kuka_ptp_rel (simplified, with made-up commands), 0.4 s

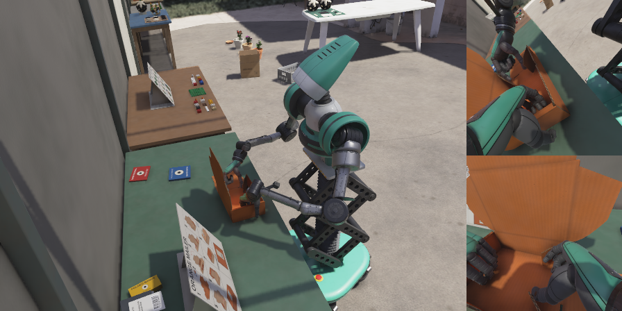R joints 6 32 -19 116 44 -52 36, 457 -79 47, -3 63 -77, 100 6 1, 36, tips 15 12 125, 15 82 126, 6 44 70, -10 40 62, -21 40 57. L joints 33 41 -42 107 71 -75 -43, 405 96 20, -3 6 -100, -8 99 7, 49, tips 15 -16 125, 20 -82 126, 5 -79 125, -13 -78 121, -28 -80 109. Torso joints 254. Base. Camera 722 1332 1122, -16 -83 -53, -97 24 -8

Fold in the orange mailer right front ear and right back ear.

R: PTP_REL {A1 -4.64, A2 2.10, A3 1.78, A4 3.96, A5 0.04, A6 0.97, A7 0.56}
R: GRIP(46.5)
R: SET_thumb({thumb_x 0.1, thumb_y -4.6, thumb_z 0.1})
R: SET_index({index_x 0.1, index_y 4.0, index_z 0.0})
R: SET_middle({middle_x 0.0, middle_y 0.1, middle_z 0.5})
R: SET_ring({ring_x 0.0, ring_y 1.0, ring_z -0.4})
R: SET_little({little_x -0.5, little_y -1.0, little_z -0.5})
L: PTP_REL {A1 0.03, A2 -0.05, A3 0.00, A4 -0.13, A5 0.04, A6 -0.01, A7 -0.07}
L: GRIP(58.0)
L: SET_index({index_x 2.1, index_y 3.9, index_z 1.0})
L: SET_middle({middle_x -1.1, middle_y 0.6, middle_z 0.1})
